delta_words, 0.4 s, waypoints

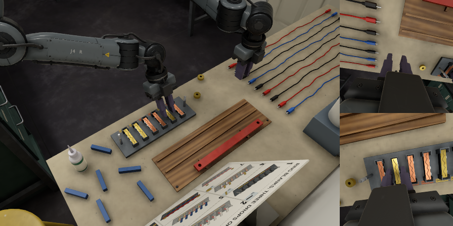R -9 673 520, 23 93 -30, -80 0 -60, 22. L 248 605 630, 0 100 0, -80 0 -60, 22. Base. Camera 710, 0 80 60, 100 0 0

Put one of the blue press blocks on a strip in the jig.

R left 4 up 18 near 18 L right 0 B500500500
